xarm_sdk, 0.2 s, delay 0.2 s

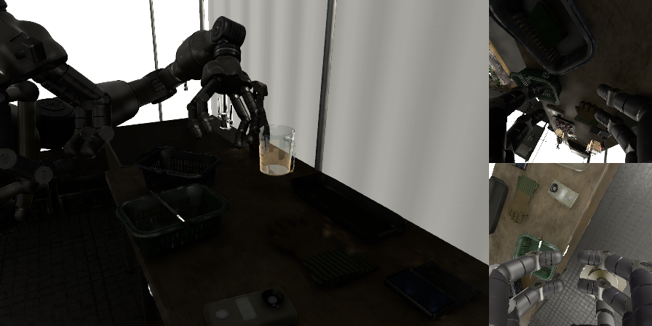R 499 30 269, 25 24 -94, -14 -95 -28, 25, tips 29 -25 210, 29 25 211, -29 25 211, -29 -25 211. L 506 539 177, 24 -56 -79, 57 74 -35, 106, tips 29 66 234, 29 -66 234, -29 -66 235, -29 67 235. Camera 988 -354 498, -39 84 -38, 91 42 0
right.set_servo_cartesian([498.6, 29.9, 268.7, -163.4, -11.6, -12.0])
right.set_gripper_position(104)
right.move_thumb(29.5, -25.3, 210.0)
right.move_index(29.5, 24.9, 210.6)
right.move_middle(-29.5, 25.1, 210.6)
right.move_ring(-29.5, -25.1, 210.8)
left.set_servo_cartesian([506.0, 539.3, 176.6, -155.8, 30.1, 155.0])
left.set_gripper_position(446)
left.move_thumb(29.5, 65.8, 234.5)
left.move_index(29.5, -65.7, 234.4)
left.move_middle(-29.5, -66.4, 234.7)
left.move_ring(-29.5, 66.6, 234.6)

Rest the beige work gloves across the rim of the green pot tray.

right.set_servo_cartesian([498.6, 29.7, 268.8, -163.4, -11.6, -12.0])
right.set_gripper_position(103)
right.move_thumb(29.5, -25.9, 209.9)
right.move_index(29.5, 25.2, 210.8)
right.move_middle(-29.5, 25.4, 210.7)
right.move_ring(-29.5, -25.0, 210.9)
left.set_servo_cartesian([547.6, 497.0, 171.3, -153.8, 31.0, 154.4])
left.set_gripper_position(448)
left.move_thumb(29.5, 66.0, 234.5)
left.move_index(29.5, -66.0, 234.4)
left.move_middle(-29.5, -66.7, 234.7)
left.move_ring(-29.5, 66.8, 234.7)
